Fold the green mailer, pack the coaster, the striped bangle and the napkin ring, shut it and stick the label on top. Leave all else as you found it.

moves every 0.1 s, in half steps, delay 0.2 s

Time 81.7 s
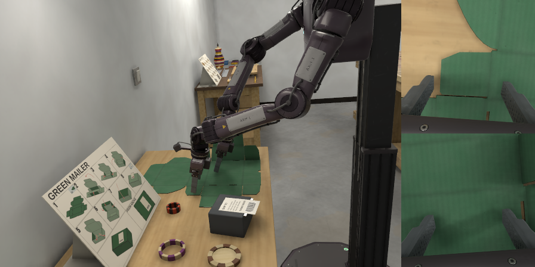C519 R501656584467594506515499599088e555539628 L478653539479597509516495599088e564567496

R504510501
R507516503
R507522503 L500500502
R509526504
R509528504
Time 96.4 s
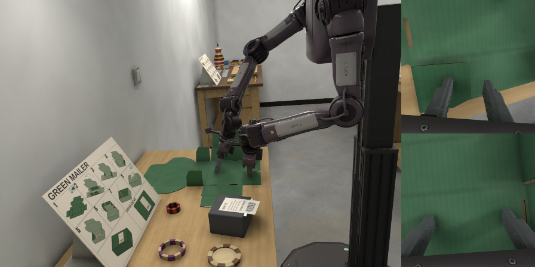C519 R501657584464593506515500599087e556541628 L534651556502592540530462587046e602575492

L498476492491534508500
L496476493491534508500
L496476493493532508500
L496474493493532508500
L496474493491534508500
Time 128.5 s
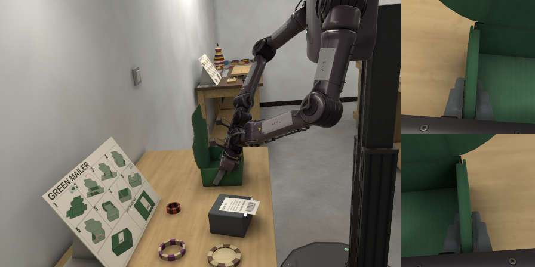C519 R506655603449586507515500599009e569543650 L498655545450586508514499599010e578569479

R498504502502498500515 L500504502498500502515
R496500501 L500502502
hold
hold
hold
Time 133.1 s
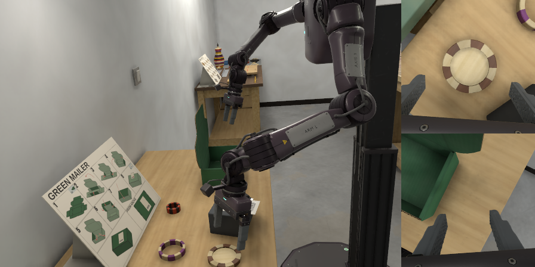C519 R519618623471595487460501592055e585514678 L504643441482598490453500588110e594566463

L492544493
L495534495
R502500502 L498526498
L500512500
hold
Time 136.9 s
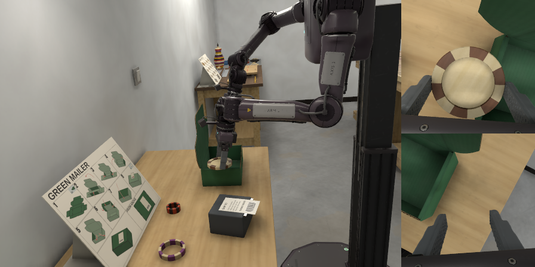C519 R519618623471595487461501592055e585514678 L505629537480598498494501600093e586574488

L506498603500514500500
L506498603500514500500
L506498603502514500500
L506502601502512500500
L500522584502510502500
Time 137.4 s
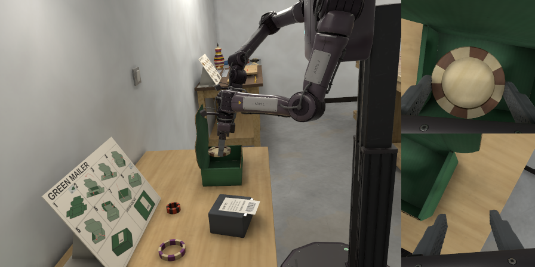C519 R519618623471595487461501592055e585514678 L506629567480598501507501600093e575572499

L495550560502508502500
L494576530e457474528
L495590505
L496582493
L501562494
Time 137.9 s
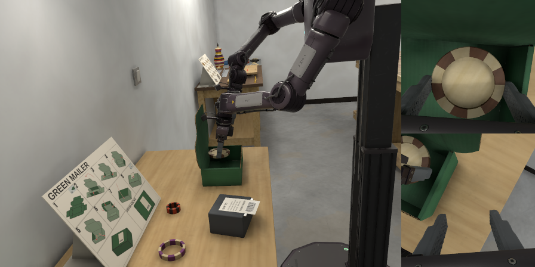C519 R519618623471595487461501592055e585513678 L505643585480598503514500599093e564566511

L505540497
L503524497500500500510
L501510496500500500509
hold
hold
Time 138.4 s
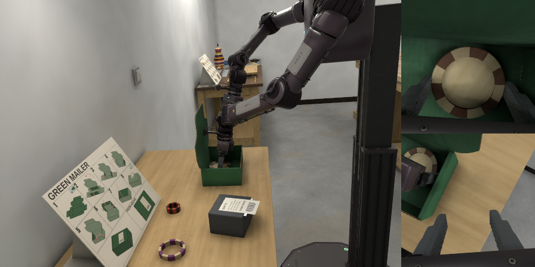C519 R519618623471595487460501592055e585513678 L505656584480598503514500599093e562564516

hold
hold
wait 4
L503498495
hold
hold
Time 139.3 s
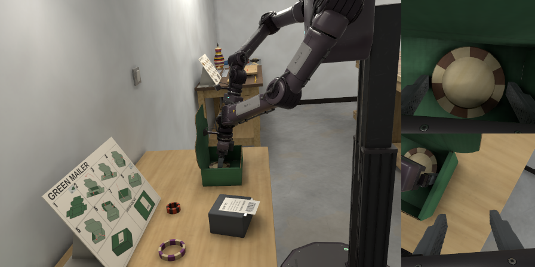C519 R519618623471595487461501592055e585513678 L504656584480598503514500599102e562564515

hold
L518454496
L532410495
L536396488
L532402477498500500503
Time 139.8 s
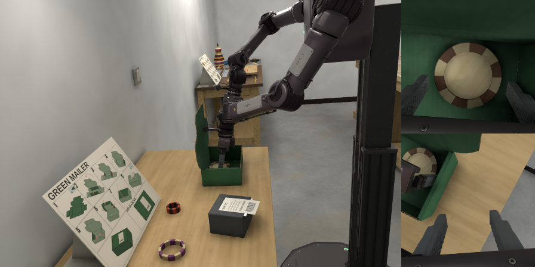C519 R518619623471595487461501592055e585513678 L507649584480598503514499599102e563565512

L511428446498498502500
L490456416
L478478398498496502500e522510450
L473492393499494504500
L470496392501494504500
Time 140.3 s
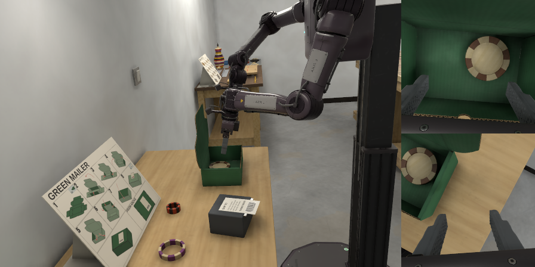C519 R519618623471595487461501592055e585513678 L510630570478597503513500599105e574571501

L473494393500496502500
L473494395499496504500
L473496395499494504500
L471496394499494504500e505490456
L471494396501496504500e500486455
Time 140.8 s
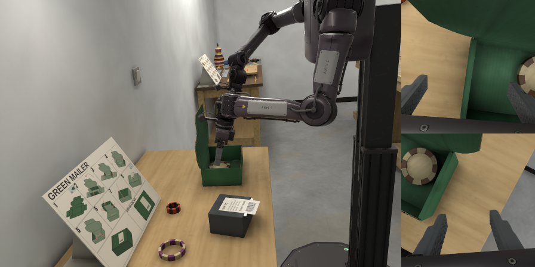C519 R519618623471595487460501592055e585514678 L501628541474597502508500600105e580572486

L471494396501496504500
L471496396499494504500
L467496397499494504500
L464496399499496504500
L464498399501496504500
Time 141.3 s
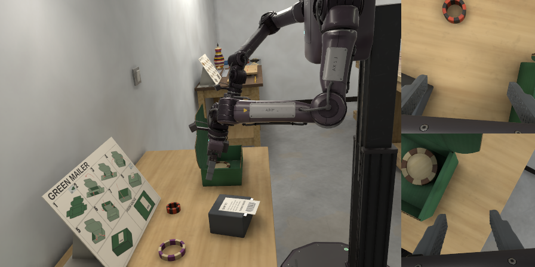C519 R519618623471595487460501592055e585514678 L492627512470596501503500600105e583569473

L462498400501496504500
L462498400499496504500
L462498400499494504500
L464498399501494504500
L464496399501496504500
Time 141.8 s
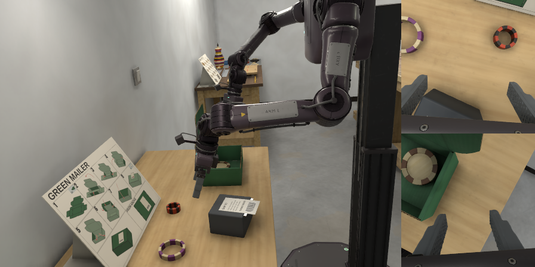C519 R519618623471595487461501592055e585514678 L481627484467594499499500600105e580563464

L462496402499496504500
L463498406499494504500
L470498420499496504500
L479496439499498504500
L491496467
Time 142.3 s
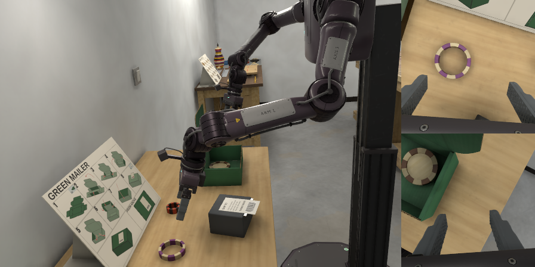C519 R519618623471595487461501592055e585514678 L470627457464593498494500600105e574556458

L500498492500498500500
hold
hold
hold
hold
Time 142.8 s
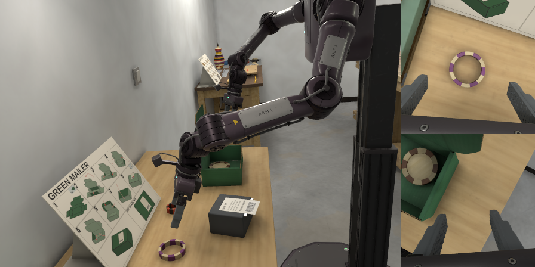C519 R519618623471595487460501592055e585514678 L468627451463593498493500600105e571554457

hold
L503498503
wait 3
R502504500 L504502501
R502516500e495518497 L504514501e496514499
R502532502e496534499 L502532502e496532499
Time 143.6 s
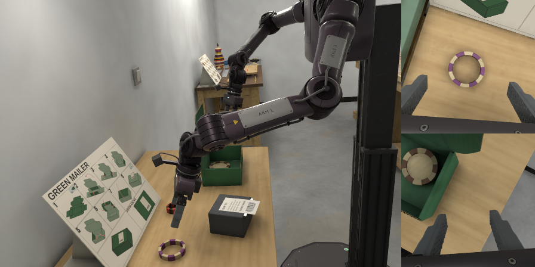C519 R519618623471595487461501592055e585514678 L468627452463593498493500600105e571554457

R502544502e496544499 L500544502e494542501
R502548500e495546497 L500546500e495542503
R502546500e495546497 L502542500e495542503
R502536502e498540500 L502534502e496542501
R502518502e500528500 L504518501e498530500
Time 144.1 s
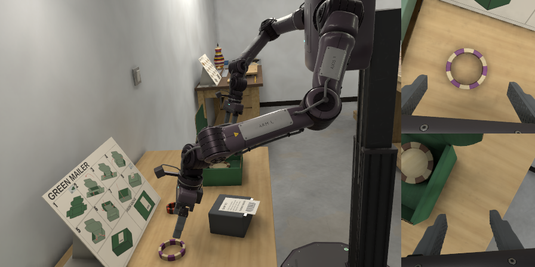C519 R519628623471595487461501592055e584522678 L468637452463593498493500600105e570563456

hold
hold
hold
hold
hold
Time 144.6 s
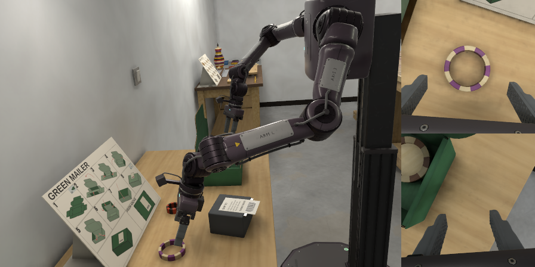C519 R519633623471595487460501592055e585528678 L468642452463593498493500600105e571569456

L490524500
L479548498
L479552498
L484544499498500502500
L488534501
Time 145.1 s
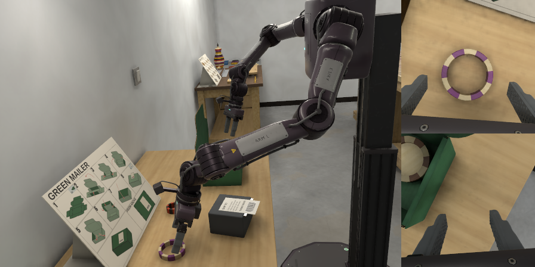C519 R519633623471595487461501592055e585528678 L465649451463593498493499600105e567569459

L492524500
L496510499
L502502502
hold
L504498501500500500464
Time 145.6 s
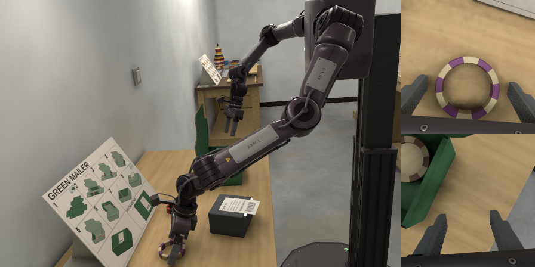C519 R519633623471595487460501592055e585528678 L461657451462593497493500600105e561568464

hold
hold
hold
hold
hold
hold
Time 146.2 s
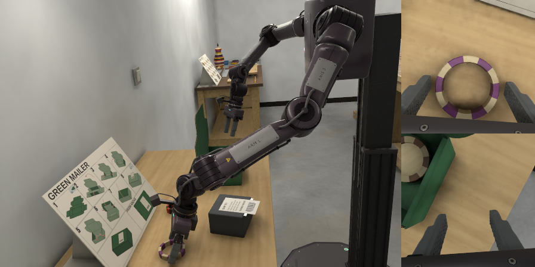C519 R519633623471595487461501592055e585528678 L462657451462593497493500600089e561568464

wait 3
R502496502 L502492502
R502482502e496484499 L502480502e493480504
R502464500e495466497 L504464499e491462504
R502452500e496456499 L504450499e493454504
R504450501e498456498 L504448501e497456503
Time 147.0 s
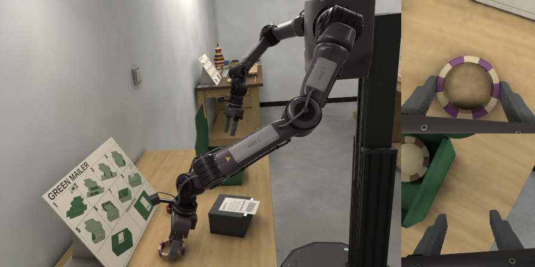C519 R519632623471595487460501592055e585527678 L462655451463593497493500600079e561567463

R502452502e498458498 L502450502e495456503
R502462502e493462497 L502460502e489456506
R502480502e493472495 L502476502e488466509
hold
R502500500
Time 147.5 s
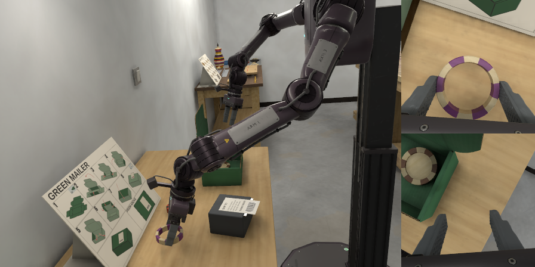C519 R519619623471595487461501592055e585515678 L462642451463593497493500600079e561555463

hold
hold
hold
R494486511495486505500 L504466501
R486474521491472508500 L506438507
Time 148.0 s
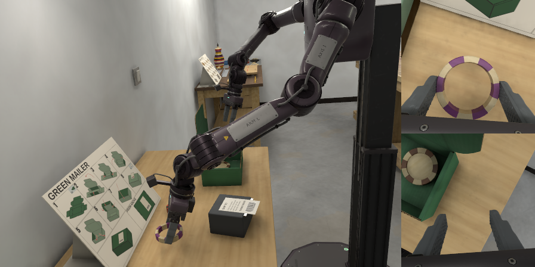C519 R519618623471595487460501592055e585513678 L462642451462593497493500600079e561553464

R484468528490468508500 L520438535500502500500
R485470526490468508500 L534454564500504500500
R485474524490466508500 L543474583500504500500
R480476519490466508500 L546492590500504500500
R478480513491468506500 L547500592500504500500
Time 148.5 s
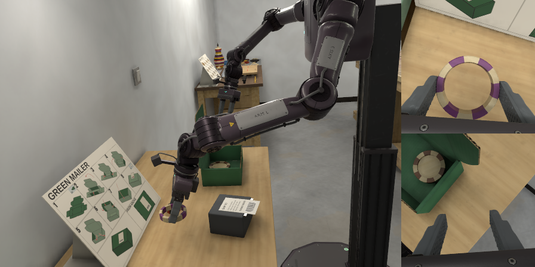C519 R515612628470591472438504578055e591510681 L466629460462592498495501600079e569555459

R479486507491468506500 L547500592502504500500
R475490499490468508500 L547498592502504500500
R474494493490468508500 L546498590500504500500
R473500487490468508500e452502478 L548498590500506500500
R471506482490468508500 L548498590
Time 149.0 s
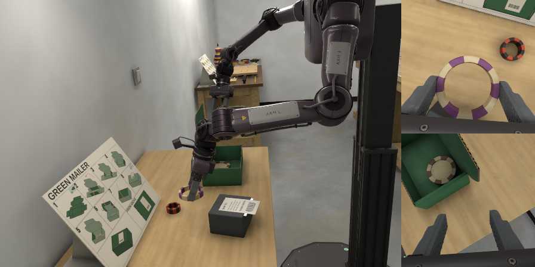C519 R508608630476586454416505554055e589509681 L479629486462593499498500600079e581562462

R469508478491468508500 L546500590500504500500
R468510476491468508500 L546500590500506500500e508512517
R470510476491468508500 L546498590e503510516
R473508477491470506500 L548498588500504500500e502510518
R483502487495482503500 L546498590500506500500e496508521
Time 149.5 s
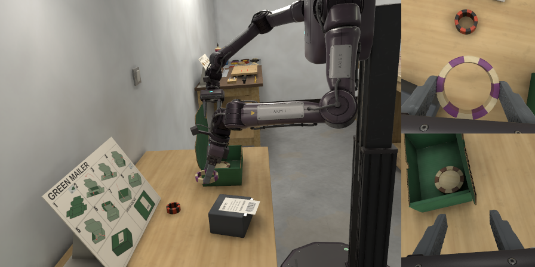C519 R499610625486579440403502525055e575511673 L492629511462593501503501600079e587566466

L541498593e487508525
R504498499500500502500 L531496596502504500500e474510532
L521498598502506500500e464510541
L511498600
L506500601500504500500
